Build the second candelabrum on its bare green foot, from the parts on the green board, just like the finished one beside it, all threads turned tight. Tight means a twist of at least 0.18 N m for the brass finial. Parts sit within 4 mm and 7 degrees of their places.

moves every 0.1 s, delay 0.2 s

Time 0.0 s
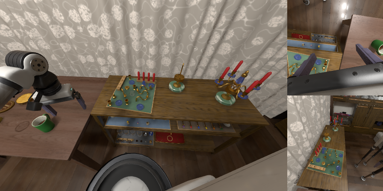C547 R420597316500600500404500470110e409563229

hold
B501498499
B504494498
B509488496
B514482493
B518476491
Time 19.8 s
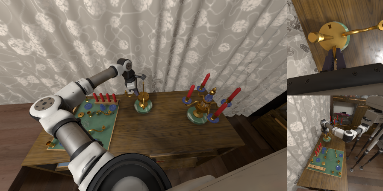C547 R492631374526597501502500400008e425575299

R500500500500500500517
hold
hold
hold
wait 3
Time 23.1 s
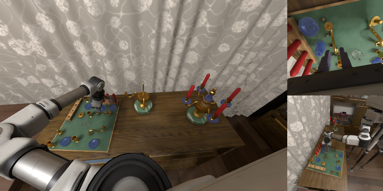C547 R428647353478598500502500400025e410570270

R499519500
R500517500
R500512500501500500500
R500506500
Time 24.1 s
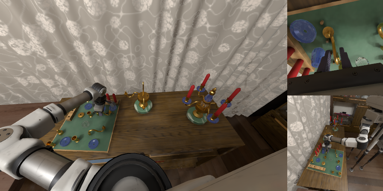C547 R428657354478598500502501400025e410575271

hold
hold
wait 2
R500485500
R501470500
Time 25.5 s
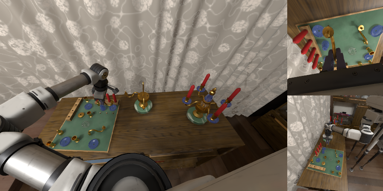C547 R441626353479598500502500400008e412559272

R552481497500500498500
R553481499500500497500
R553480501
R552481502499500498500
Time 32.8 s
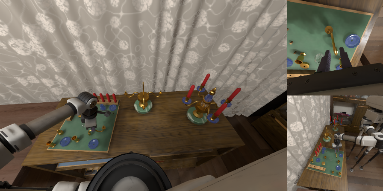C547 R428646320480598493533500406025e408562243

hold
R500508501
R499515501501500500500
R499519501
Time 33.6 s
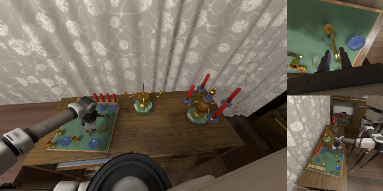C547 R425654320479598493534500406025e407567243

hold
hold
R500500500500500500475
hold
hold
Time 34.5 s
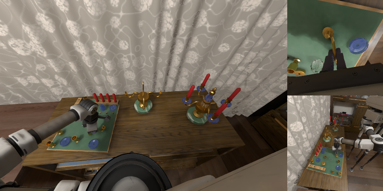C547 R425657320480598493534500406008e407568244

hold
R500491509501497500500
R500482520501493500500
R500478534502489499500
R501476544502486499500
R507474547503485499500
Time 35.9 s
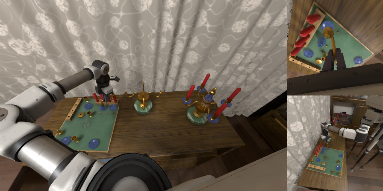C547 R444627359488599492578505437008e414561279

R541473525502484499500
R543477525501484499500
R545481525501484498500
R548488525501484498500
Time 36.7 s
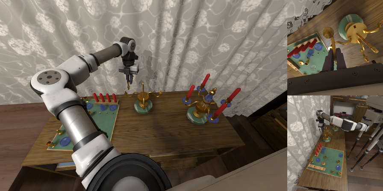C547 R483610381496600491598502482008e436554307

R538526518501488499500
R522530511501493499500
R508527504
R501516500500499500500
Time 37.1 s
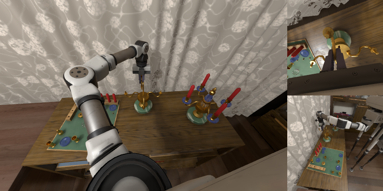C547 R501619390499600491600501501008e449558319

R500505500
hold
hold
hold
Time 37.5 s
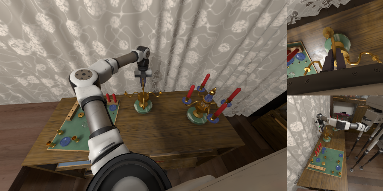C547 R502625390499600491600501503008e450562321

hold
R500500500
R501502499
R501503499500501500500
R500503499
R500503499
R500504499
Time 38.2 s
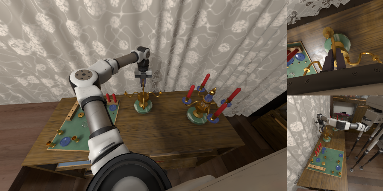C547 R502626390499600491600501502008e450562321

R500505500
R500505500
R500505500
R500505500
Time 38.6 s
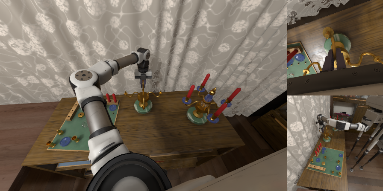C547 R502628390499600491600501502008e450563321

R500505500
R500505500
R500505500
R500505500
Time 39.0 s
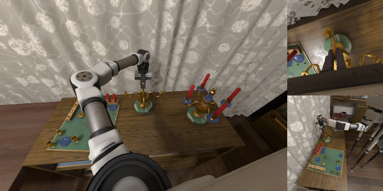C547 R502630390499600491600501502008e450564321

R500504500
hold
hold
R500501500500500499517
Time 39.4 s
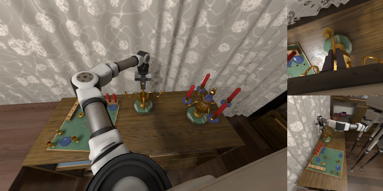C547 R502632390499600491600501502008e450565321

hold
hold
hold
hold
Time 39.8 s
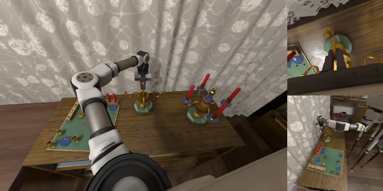C547 R502632390500600491600500502008e450565321

hold
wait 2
R500486500
R498471499
R489461497502501500500
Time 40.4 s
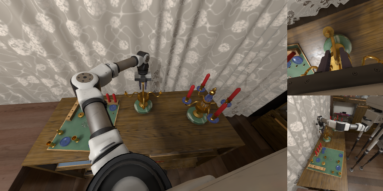C547 R502632390500600491600500502025e449565321

R478459494503503499500
R464468490503505498500
R454481488504506497500
R450491487505507497500
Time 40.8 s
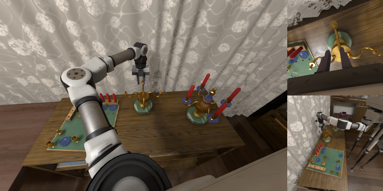C547 R497617388500600494600500500025e446558317

R449495486506507497533
R449499485506507497500
R449504485505506497500
R450509485505506498500e472515463
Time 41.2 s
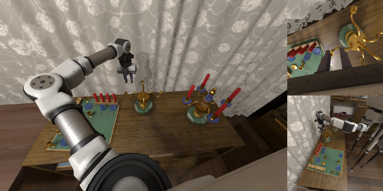C547 R476611383505600501599496490025e430556302

R451513485506507498500
R453517484506507498500
R454519483506507498500
R455521482506507498500
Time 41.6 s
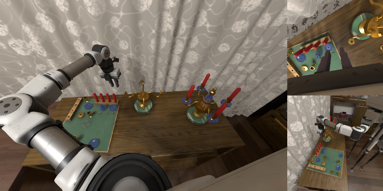C547 R454615376509599509598493479025e418561285

R456523481506506498500
R458524479506506499500
R460524476507506499500
R461524473507507499500
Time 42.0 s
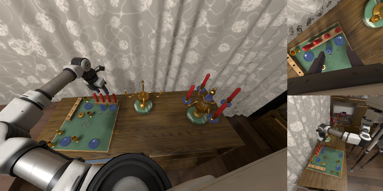C547 R434624369513598517595493469058e410570269

R464524470506507499500
R469525467506506499500
R474526463507506499500
R481526460507506499500
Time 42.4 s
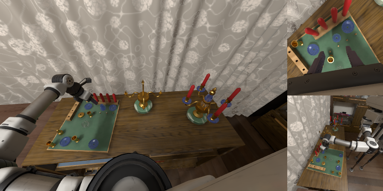C547 R417634357517595526591495458058e406580251

R487526459506506500500
R492522466505505500500
R495516475504504500500
R498509487
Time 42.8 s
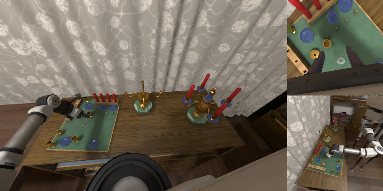C547 R408646340521592533586499450058e408590230

R499503496
hold
hold
hold
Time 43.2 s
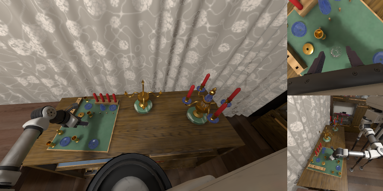C547 R406650333522591536585501447058e410594223

hold
R500507500
R499515500
R499519500500500499500
R500519500
R500516500
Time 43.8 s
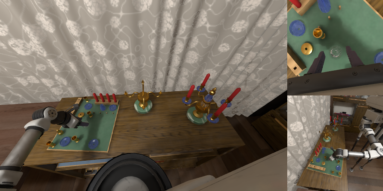C547 R406654333522591536585500447058e410596223

R500511500
R500506500
hold
hold
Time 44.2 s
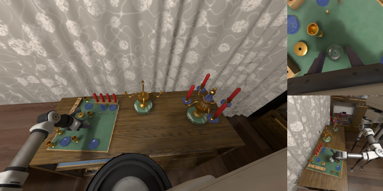C547 R406660333523591536585500447058e411599224

R500499500500500500495
hold
R500500500
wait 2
R500500500500500500495
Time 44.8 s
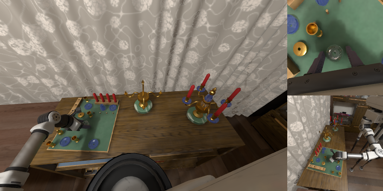C547 R406661333523591536585500447058e411599224

hold
R500500500500500500495
hold
R500500500500500500495
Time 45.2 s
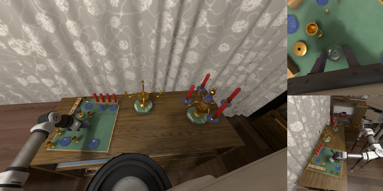C547 R406661333523591536585500447048e411599224

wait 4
R506488503
R514476506500501500500
R525467510500502500500
R533463513500503500500e495485510
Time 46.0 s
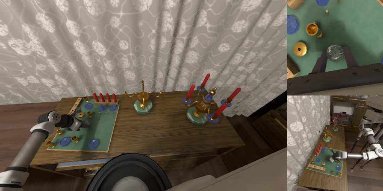C547 R407659334523591536585500447043e411598224

R538463516500503500500
R541467517500503500500
R543470518500503500500
R544471518500503500500
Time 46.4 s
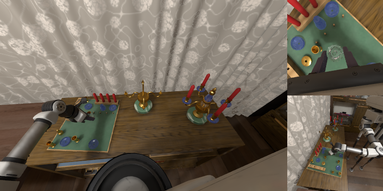C547 R420644339523591535583500444043e409592228

R544472518500503500500
R544472518500503499500
R544472519500503499500
R544472519500503500500
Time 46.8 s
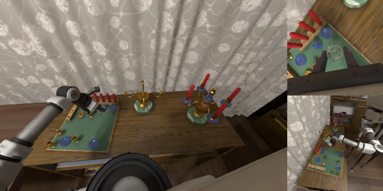C547 R440631347525591533580500440043e406584238

R544472519500503500500
R544472518501503500500
R544472518501503500500
R544472518500503500500
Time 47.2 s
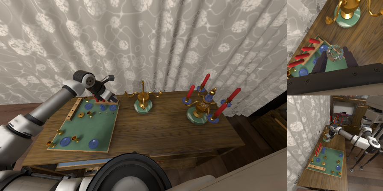C547 R459619355526591532577500437043e407576254

R544472518500502499500
R544472519500502499500
R543472519500503500500
R542475517501503500500
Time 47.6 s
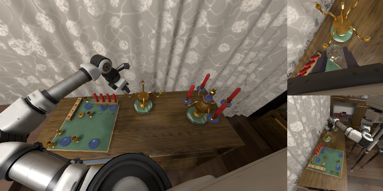C547 R479607363528591531575500434043e411567271

R533486513501502500500
R520498509
R509503504500501499500
hold
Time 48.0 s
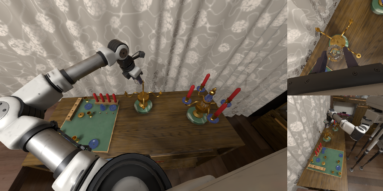C547 R496597370529591530572500431043e418559286

R500500500
hold
hold
R501500501
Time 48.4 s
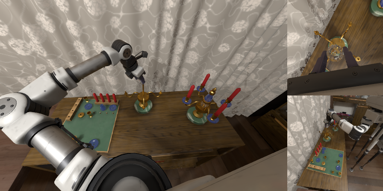C547 R498598371530591530572500430043e419560288

R503499503
R504499503
R503500503
R503500503
R503500503
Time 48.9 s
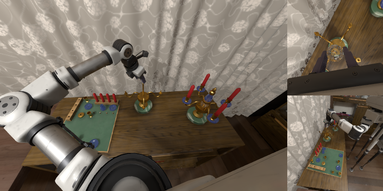C547 R499598372530591530572500430043e420559289

R503500503
R503500503
R503500503
R503500503
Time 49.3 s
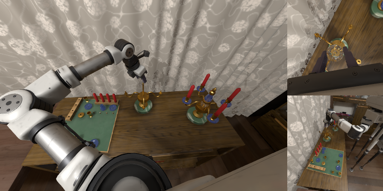C547 R501598373530591530572500430043e421559291

R503501503
R503502503
R502503502
R501504500
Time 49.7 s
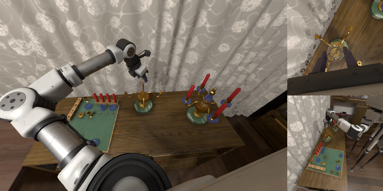C547 R502599375530591530572500430043e422559292

R500505499
R500505499
R500504500
R500504500
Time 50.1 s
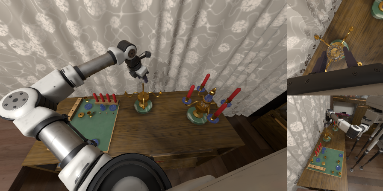C547 R503600375530591530572500430043e422560293

hold
hold
hold
R500511500e499508501
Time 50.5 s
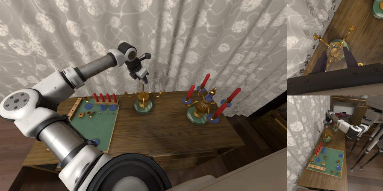C547 R503602375530591530572500430043e422561293

R500523500e498514501
R500531500
R500533500
R500535500
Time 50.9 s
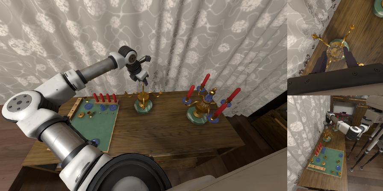C547 R503607375530591530572500430043e421564293

R500534500
R500530500
R500526499
R500519499
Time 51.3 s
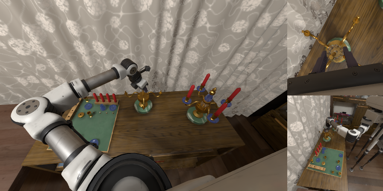C547 R503622375530591530572500430044e421571293

R500512500
R500506500
hold
hold
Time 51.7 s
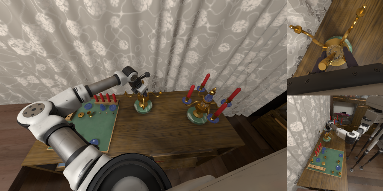C547 R503631375530591530572500430043e420575293

hold
R500499500500500500515
hold
hold
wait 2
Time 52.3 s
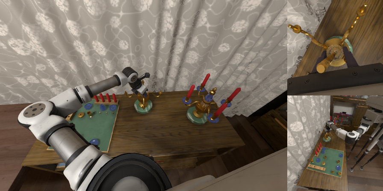C547 R503631375530591530572500430047e420575293

hold
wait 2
R498487499
R494473496
R484467488500501501500
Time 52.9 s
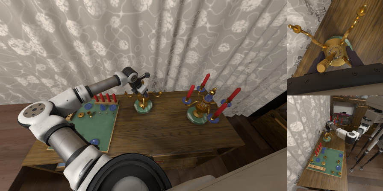C547 R503631375530591530572500430058e420575293

R473467480500503501497
R465471474499504501500
R461479472499504501500
R457494474499504501500
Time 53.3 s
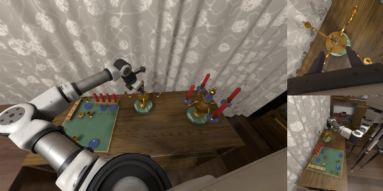C547 R496618370529591530570501429058e417569286

R454508476499504501500
R454515476499503501500
R454517477499503501500
R453517479499504501500
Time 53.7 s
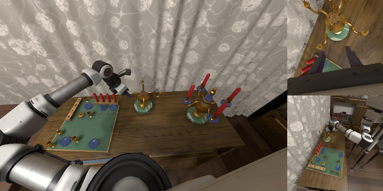C547 R475615358530592527565501424055e409570268

R452517482499504501500
R451517486499504501500
R451517489499503501500
R450517493499503501500
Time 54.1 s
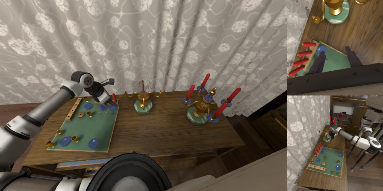C547 R454623349530592524561501421055e406576251

R449517496499504501500
R449517499499504501500
R449517502499503501500
R449517505499503502500
